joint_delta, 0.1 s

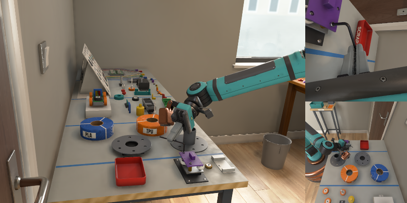R joints 28 -3 119 67 66 -18, 657 -105 83, 58 65 -50, 32 38 87, 3. Base. Camera 817 696 494, -11 -94 -32, -99 10 4

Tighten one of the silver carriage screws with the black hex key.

R502499500494504508497 B500500500
